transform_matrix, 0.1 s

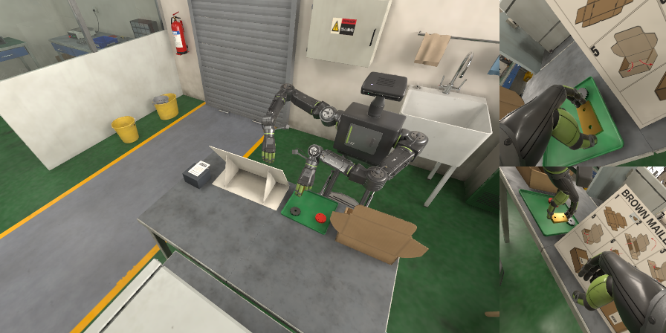R 363 -401 910, 0 1 -100, 82 58 1, 29, tips 15 25 124, 20 69 125, 4 69 125, -12 69 122, -28 71 109. L 441 -157 869, 2 -1 -100, -99 -17 -2, 64, tips 15 -5 124, 24 -84 125, 7 -84 125, -10 -41 57, -22 -41 52. Base. Camera 1238 150 1825, -56 -46 -69, -61 79 -3
right matrix: -0.578 0.816 0.003 0.363 0.816 0.578 0.014 -0.401 0.009 0.010 -1.000 0.910; gripper: 0.029; thumb: 0.015 0.025 0.124; index: 0.020 0.069 0.125; middle: 0.004 0.069 0.125; ring: -0.012 0.069 0.122; little: -0.028 0.071 0.109
left matrix: 0.169 -0.985 0.017 0.441 -0.986 -0.169 -0.009 -0.157 0.012 -0.015 -1.000 0.869; gripper: 0.064; thumb: 0.015 -0.005 0.124; index: 0.024 -0.084 0.125; middle: 0.007 -0.084 0.125; ring: -0.010 -0.041 0.057; little: -0.022 -0.041 0.052
base: 0.000 0.000 0.000

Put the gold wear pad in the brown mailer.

right matrix: -0.577 0.816 0.004 0.363 0.816 0.577 0.013 -0.401 0.008 0.011 -1.000 0.910; thumb: 0.015 0.024 0.124; ring: -0.012 0.068 0.122
left matrix: 0.152 -0.988 0.016 0.441 -0.988 -0.152 -0.008 -0.153 0.011 -0.014 -1.000 0.883; gripper: 0.050; thumb: 0.017 -0.035 0.121; index: 0.023 -0.068 0.123; middle: 0.006 -0.069 0.122; ring: -0.010 -0.042 0.056; little: -0.022 -0.042 0.051
